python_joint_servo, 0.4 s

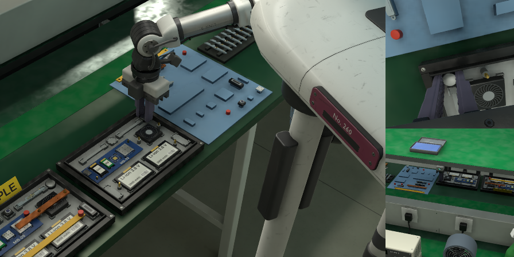R joints 33 95 -102 114 -91 77 -34, 654 173 26, 1 0 -100, -91 -42 -1, 18. Torso joints 580. Base. Camera -419 656 1040, 64 -38 -67, -44 -89 7
arm.servo_j([0.578, 1.657, -1.779, 1.992, -1.585, 1.344, -0.594])
arm.gripper.move(0.018)
torso.move(0.580)
base.move(0.000, 0.000, 0.000)

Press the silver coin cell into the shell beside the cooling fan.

arm.gripper.move(0.033)
